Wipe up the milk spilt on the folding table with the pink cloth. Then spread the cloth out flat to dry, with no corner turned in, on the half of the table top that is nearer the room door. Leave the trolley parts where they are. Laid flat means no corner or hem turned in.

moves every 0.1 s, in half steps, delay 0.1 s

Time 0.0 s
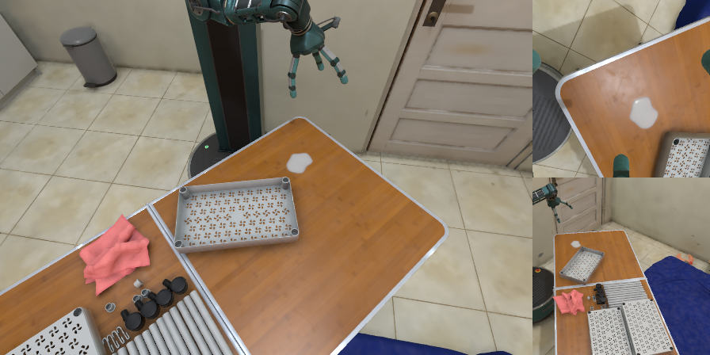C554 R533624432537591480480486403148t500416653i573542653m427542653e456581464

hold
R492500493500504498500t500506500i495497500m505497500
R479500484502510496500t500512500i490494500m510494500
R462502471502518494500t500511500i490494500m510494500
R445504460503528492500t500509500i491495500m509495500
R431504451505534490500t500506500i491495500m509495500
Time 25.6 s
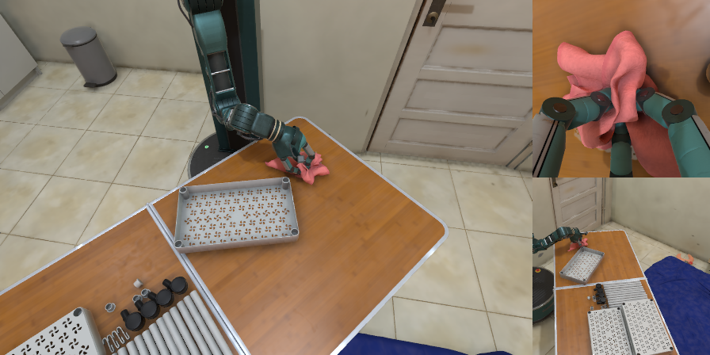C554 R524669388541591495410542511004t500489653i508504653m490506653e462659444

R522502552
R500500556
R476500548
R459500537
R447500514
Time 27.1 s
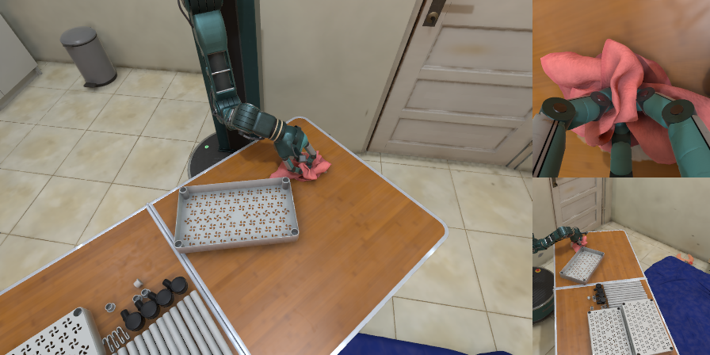C554 R525669389541591495410542511004t500489653i508504653m490506653e462659444

R514502553
R490500553
R470500548
R454500529
R447500506
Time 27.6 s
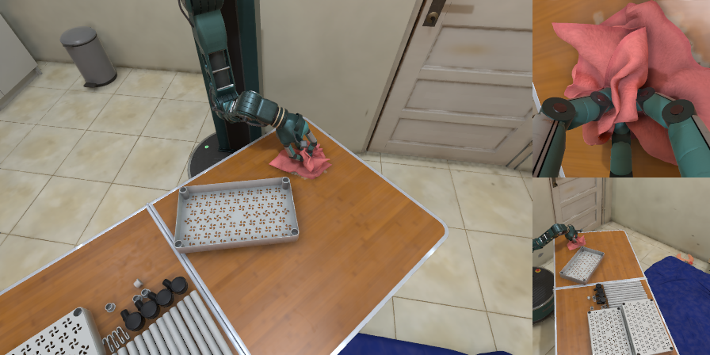C554 R521669401542591495410542511004t500489653i508504653m490506653e458661454

R457502479
R475502460
R499500458
R516500469
R525502488
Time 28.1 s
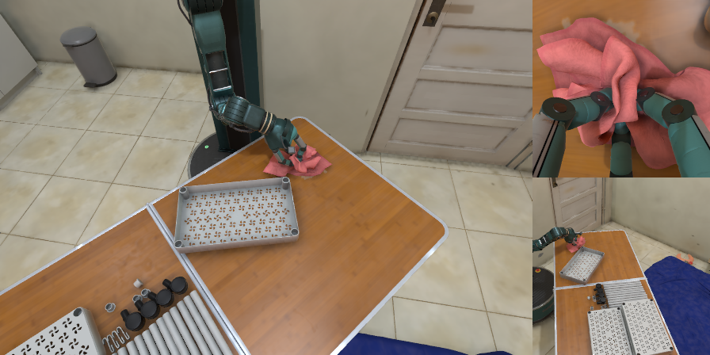C554 R517669393542591495410542511004t500489653i508504653m490506653e458661450

R522500504
R514500507
hold
hold
hold
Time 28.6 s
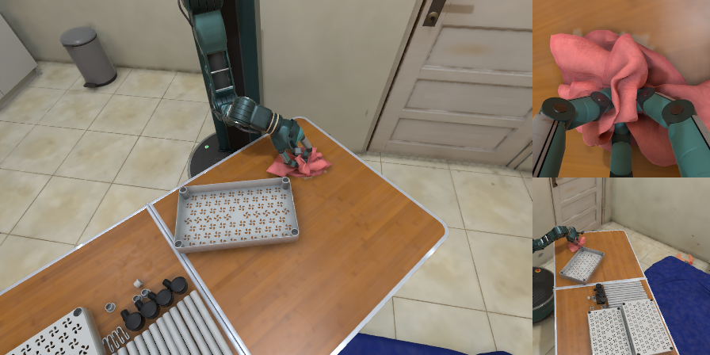C554 R520669394542591495410542511004t500489653i508504653m490506653e459660449

R502488498
R506472494498498498500
R513450489496496498500
R515434485496496498500
R517422485496496498500
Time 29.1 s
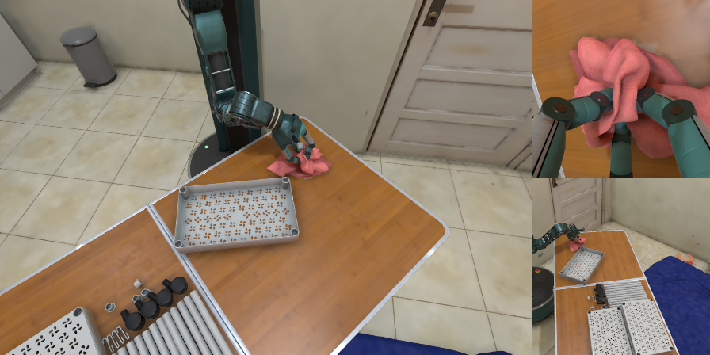C554 R522659392543590494410543509004t500489653i508504653m490506653e462658443

R519418483494496496500
R524420478494494496500
R528424470494494496500
R537432459492492499500
R548442451490488501500
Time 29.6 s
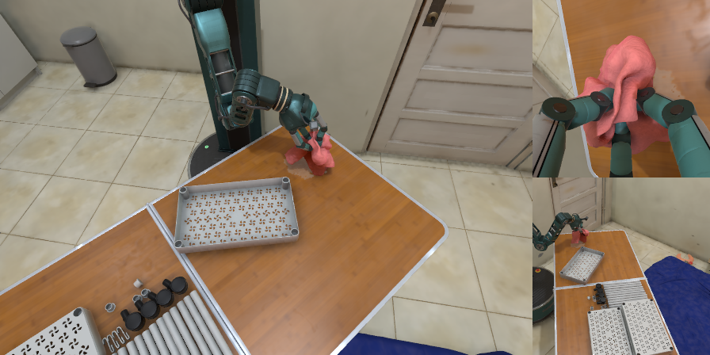C554 R529639385546589491411546502004t500489653i508504653m490506653e471650425

R559456440486484503500
R567470431484484503500
R570482427484484503500
R572488425484484503500
R572490423484484505500
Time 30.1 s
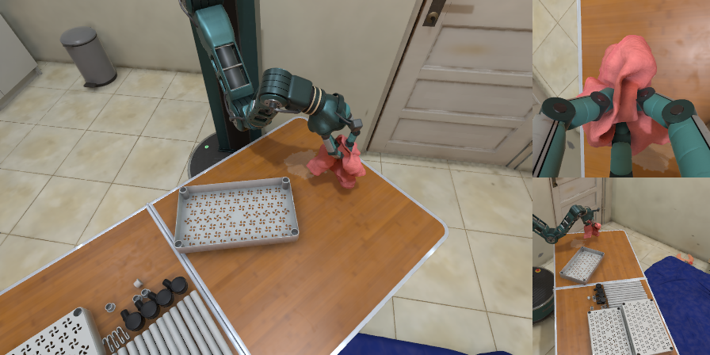C554 R546632367544589487411542483004t500489653i508504653m490506653e482635412

R572492423484484505500
R572492425484484503500
R570492425484484503500
R561492432486486503500
R552494442488488503500
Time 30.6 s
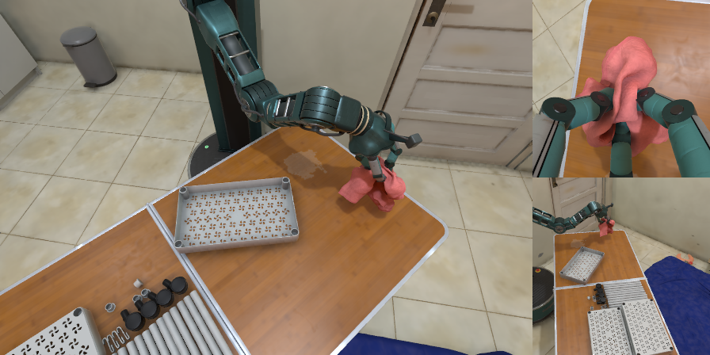C554 R564629348542589482413535465004t500489653i508504653m490506653e493615402

R539496457490492501500
R526498472492496501500
R511500485494498500500
R502500494
hold
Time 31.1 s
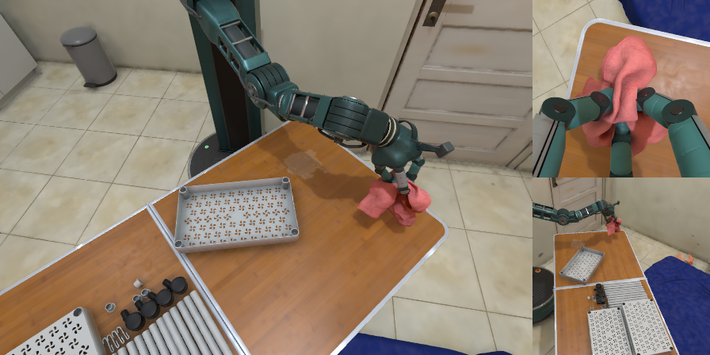C554 R570629341542588479414532459004t500489653i508504653m490506653e496604399

hold
hold
hold
hold
hold
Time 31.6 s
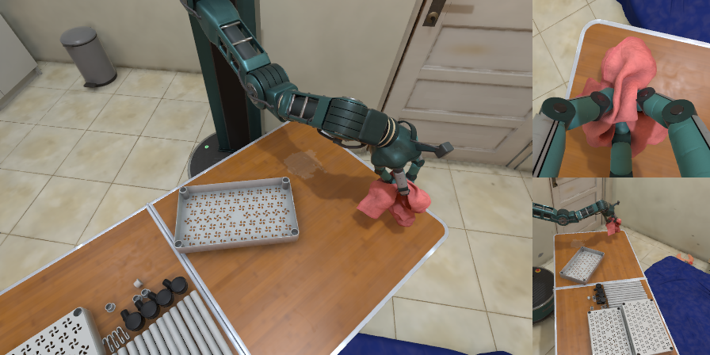C554 R570629341543588479414532459004t500489653i508504653m490506653e496605399

hold
hold
hold
hold
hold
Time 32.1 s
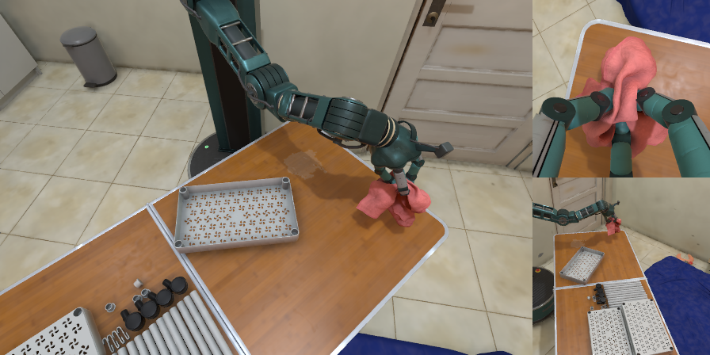C554 R570629341543588479414532459004t500489653i508504653m490506653e496605399

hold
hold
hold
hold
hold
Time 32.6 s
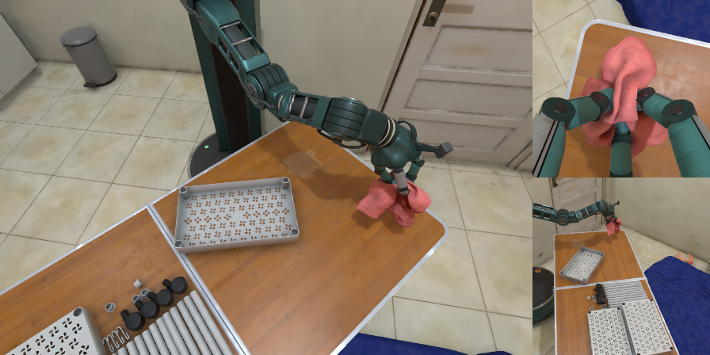C554 R570629341543588479414532459004t500489653i508504653m490506653e496605399

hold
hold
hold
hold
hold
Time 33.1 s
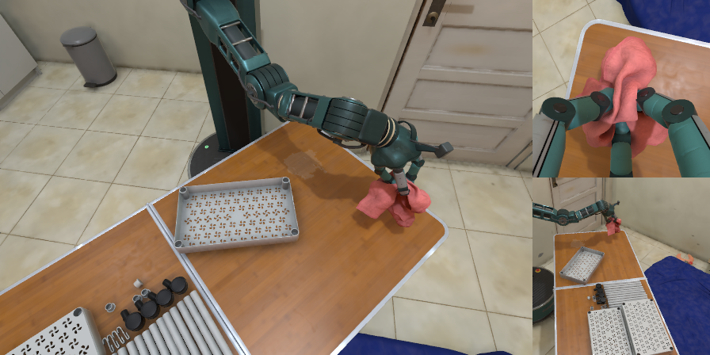C554 R570629341543588479414532459004t500489653i508504653m490506653e496605399

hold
R492514501
R484528503
R476544504500500502500
R469550506
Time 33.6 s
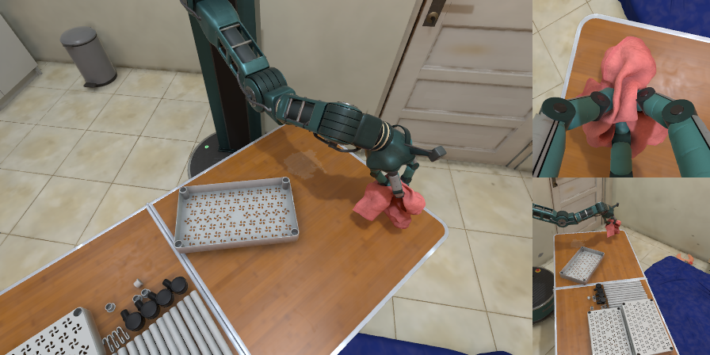C554 R567634342542588479414531459004t500489653i508504653m490506653e494610400

R466556506
R466556504498500500500
R470554502
R472556500
R480556495500500502500
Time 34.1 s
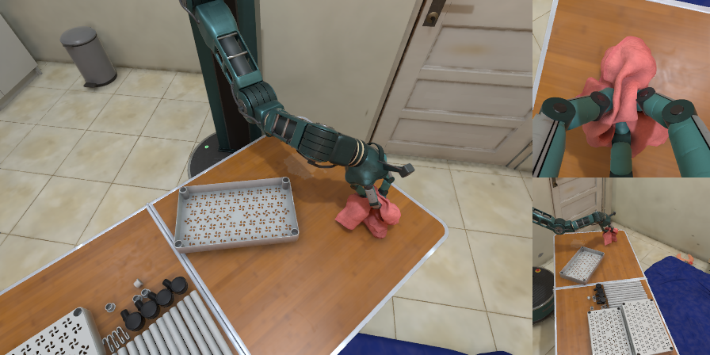C554 R559649342542588478414531459004t500489653i508504653m490506653e488622403

R491554491
R503552490498500502500
R509550491
R515546491
R517540491
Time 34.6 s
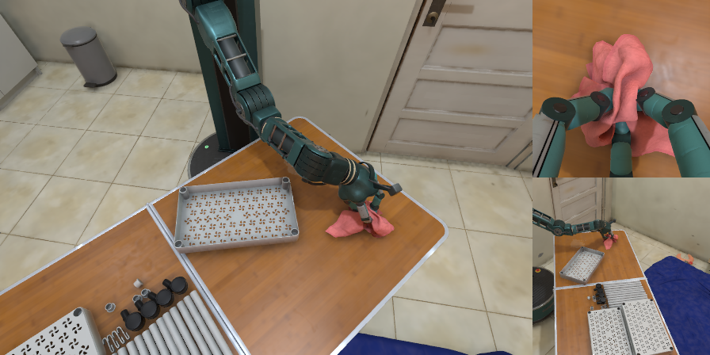C554 R560662340541588477414529459004t500489653i508504653m490506653e488622403

R517534491
R515528493498502500500
R508518497
hold
hold
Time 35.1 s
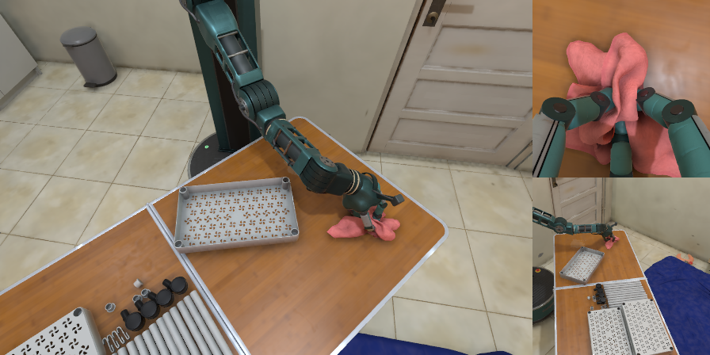C554 R562668339541588476413529459004t500489653i508504653m490506653e490618402

Ri484491490m514492491
Rt500507495i491495493m508495494
Rt500495498i504502498m497502498
Rt500487499i513508499m489507500
Rt500485500i515509500m487507501
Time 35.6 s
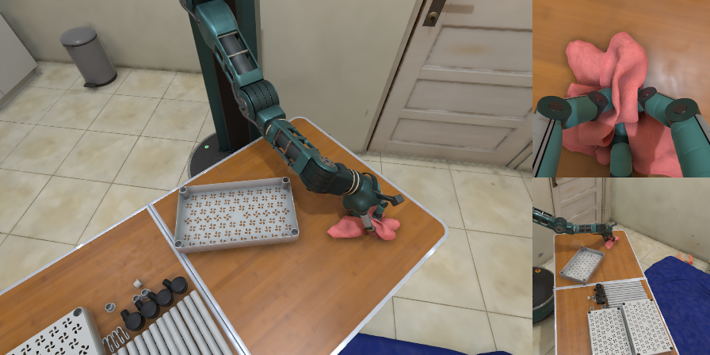C554 R562668339541588476413529459011t500484652i511506651m488507651e490618402

Rt500487501m487508502
Rt500495501i506503501m487507503
Rt500500501m488507503
Rt500502500m488507503
hold
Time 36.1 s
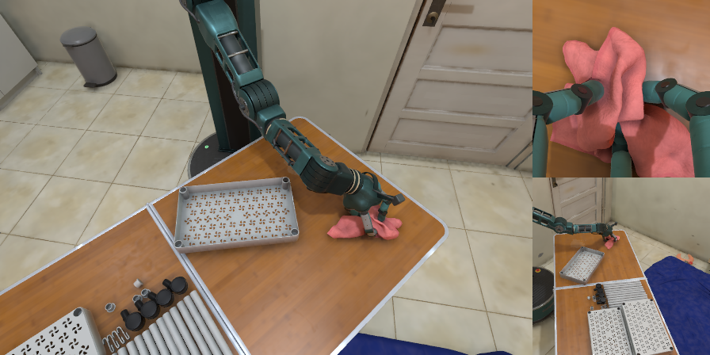C554 R563667338541588476413529459033t500474653i523513652m481511650e490618402

R498504502502500500500m488507504
R498492502506506498500
R496478502510512495500
R492466505515518493500m491505503
R487458513517522491500m500500501
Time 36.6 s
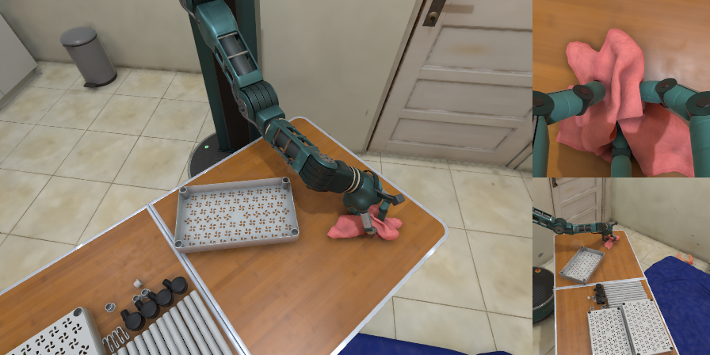C554 R562663339542588478412534468041t500475652i523513652m470518654e489621403

R478460530519524489500m507496499
R469464544521526487500m508495498
R464466552523528486500
R462466551523528486500m503498499
R462468551525528488500
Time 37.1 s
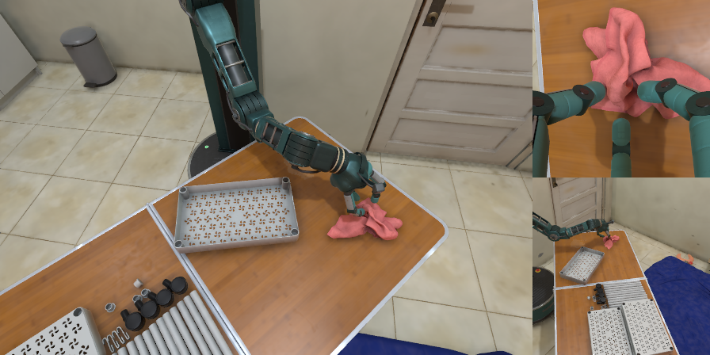C554 R553653351548586485413549500036t500475652i522513652m477513653e482636412

R464468550523528490500
R471474542519522491500
R480482531513516493500
R489490515508508497500
hold
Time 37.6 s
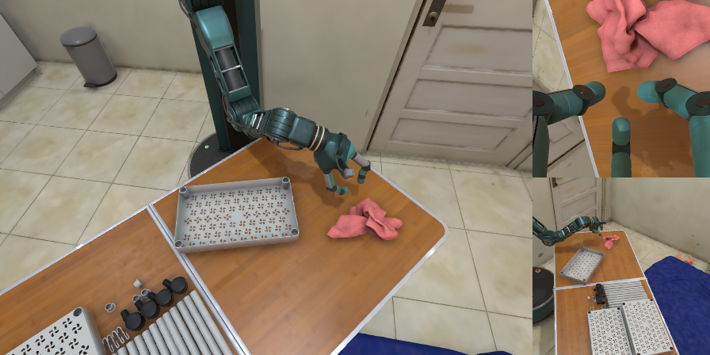C554 R548648359551585488417552519035t500475652i522513652m477513653e477643419

hold
R502500498500500500500
hold
R502502500498498500500
R512508497492494503500
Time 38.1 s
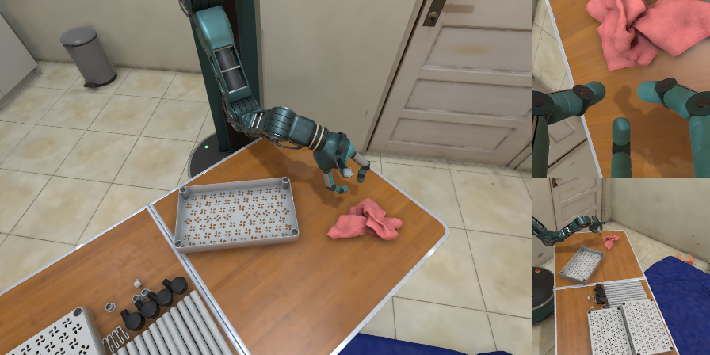C554 R548648359551585488417552519035t500475652i522513652m477513653e477643419

R527514494485488507500
R539520489479480511500
R545524487475476512500
R547524487473476512500
R545526489473476514500
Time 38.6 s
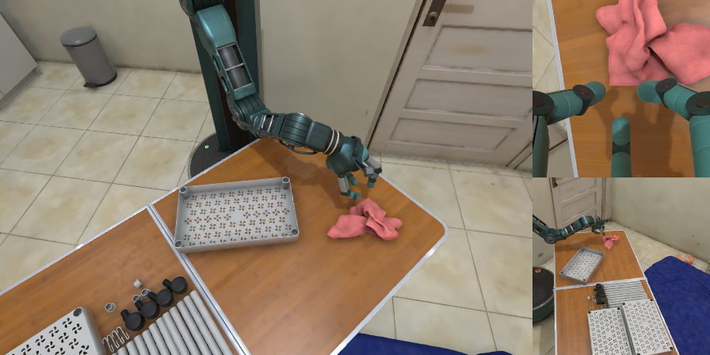C554 R557653356546587481411546495035t500475652i522513652m477513653e483639417

R545526487471476514500
R547526487471476512500
R543526489473476512500
R535530491477478512500
R523534494485486507500
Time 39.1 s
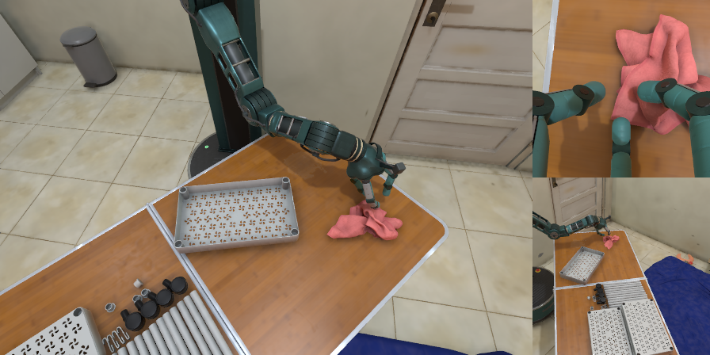C554 R568660353541586469411530467035t500475652i522513652m477513653e491634416

R514538497
R504538498498500500500
R500534500
R498522500
R498516502
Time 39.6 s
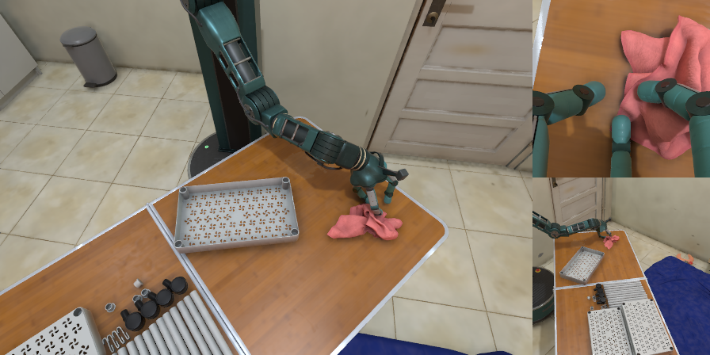C554 R570668353541585467411528464031t500475652i522513652m483510650e491634416

R496512502m493504503
R492512505m492505504
R481510517m490506505
R468510526502502502500m488507505
R460510531504502502500m486508506
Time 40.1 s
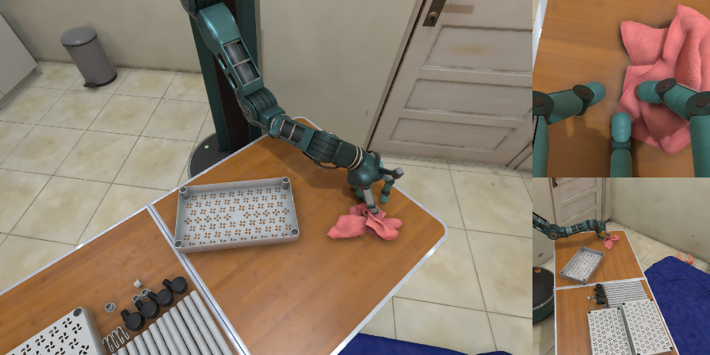C554 R567668355541585467411528464029t500475652i522513652m485509650e488638419

R455510533m485509506
R454510531504502502500m484509506
R452512527m483510506
R448514520504504504500m482510505
R445514512504506504500m481511505
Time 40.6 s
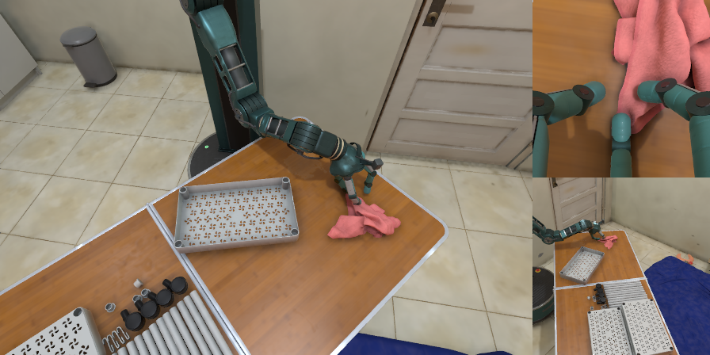C554 R556668362540586467410528466031t500475652i522513652m483510651e481646425

R443514508504508502500m480512505
R444514504504508502500m479512505
R444516500504510504500m479512505
R444516494502510504500m479512505
R445516488502510502500m479512505
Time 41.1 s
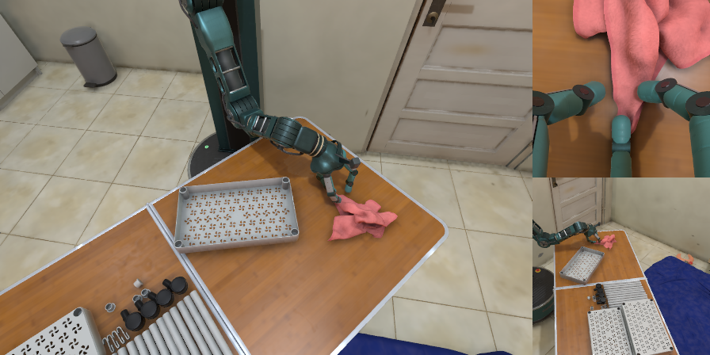C554 R542667362536586465408527473033t500475652i522513652m481511651e475650429

R447516482502510502500m478512505
R447516480504512502500
R449512480502512502500m478513505
R463488487502508502500
R476466494504504502500m479512505
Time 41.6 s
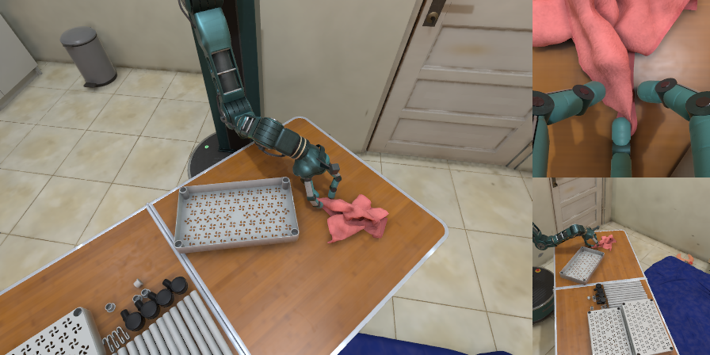C554 R531666358533587463406527481038t500475652i522513652m473515653e470651428

R490458499512502495500m484509504
R496462504523504488500m495503501
R497470508529506484500m513492498
R501474508533506482500m518490496
R501478508533506482500m516491496
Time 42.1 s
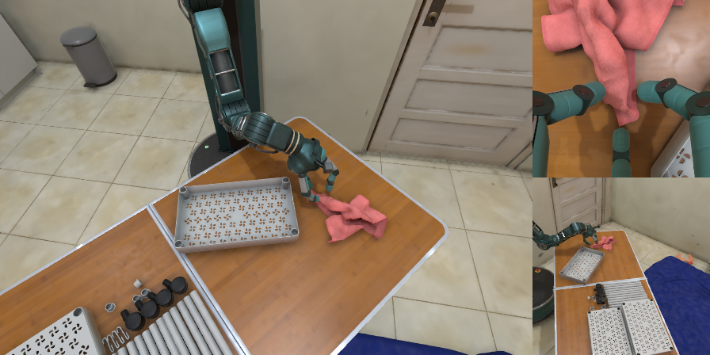C554 R530657359540589479408539491042t500475652i522513652m469518655e470648422

R501478508533506482500m509495497
R501482508529504486500
R502486506523504488500
R502494504
hold
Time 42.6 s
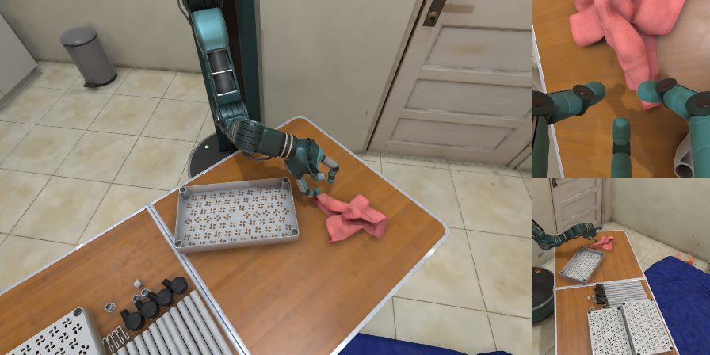C554 R530653362550587497414550505035t500475652i522513652m477513652e468645418

R500500502500500500500
hold
R502500498t500498500i501501500m499501500
R513500489498502500500
R528502480496504502500
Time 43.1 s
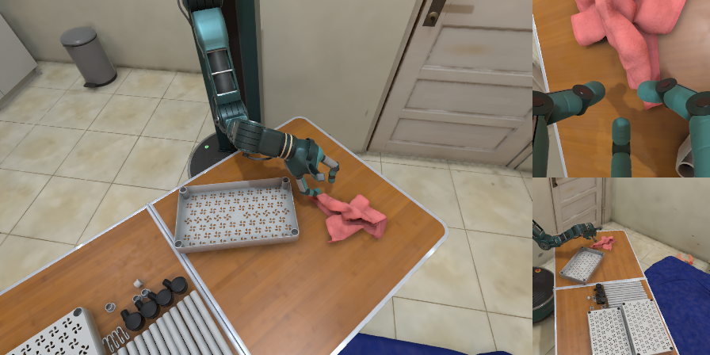C554 R531653361550586497414550505037t500473653i523513653m477513652e469645418

R549506465494506506500
R564508451492508505500
R577510439491510507500
R581512436489512507500
R574516443489510507500
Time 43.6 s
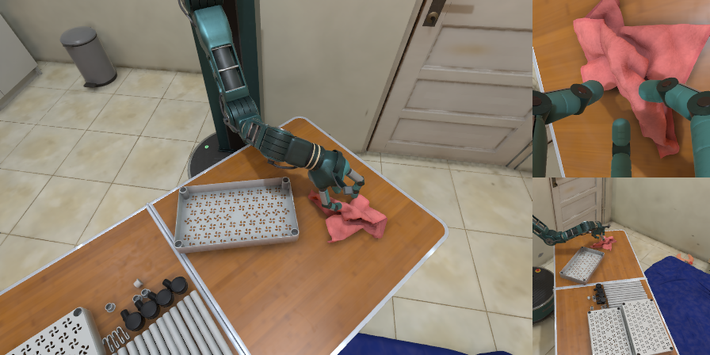C554 R548655348545589488411546509038t500473653i524514653m476514652e479636411

R557524458490508505500
R536532473
R517540483
R507538492
R502534498
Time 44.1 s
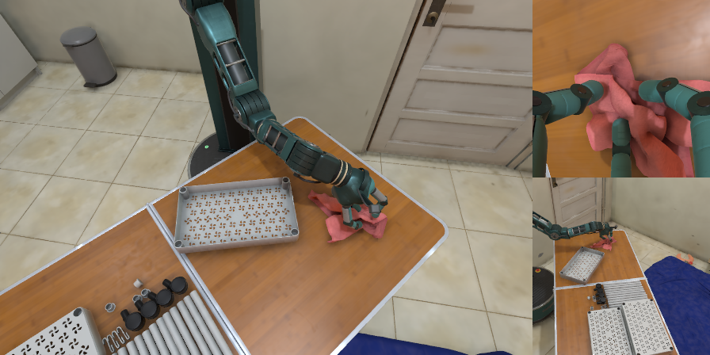C554 R557664341542589483411544510038t500473653i524514653m476514652e485631409

R502520502500502500500
R500508502
hold
hold
Rt500505500i496497500m504498500
